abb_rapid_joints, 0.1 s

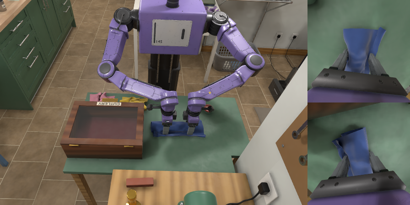R joints 57 18 103 87 -86 -110 11, 476 -18 17, 0 0 -100, -100 1 0, 61. L joints 70 35 87 97 -80 -93 2, 476 109 18, 0 0 -100, 100 -1 0, 61. Torso joints 835. Base. Camera 1150 -117 931, -68 3 -73, 0 100 4
T_ROB_R: MoveAbsJ [57.1,18.4,103.2,87.3,-85.8,-109.6,11.0], vmax, fine, tool0;
T_ROB_R: g_MoveTo 61.5;
T_ROB_L: MoveAbsJ [70.4,35.3,87.2,97.1,-79.9,-93.5,1.7], vmax, fine, tool0;
T_ROB_L: g_MoveTo 61.5;
Set_torso [834.5];
Set_base [0.0,0.0,0.0];

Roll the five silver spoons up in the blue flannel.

T_ROB_R: MoveAbsJ [57.0,18.1,103.4,86.5,-86.0,-109.4,10.1], vmax, fine, tool0;
T_ROB_R: g_MoveTo 82.5;
T_ROB_L: MoveAbsJ [70.3,35.0,87.2,96.5,-80.1,-93.2,1.2], vmax, fine, tool0;
T_ROB_L: g_MoveTo 65.0;
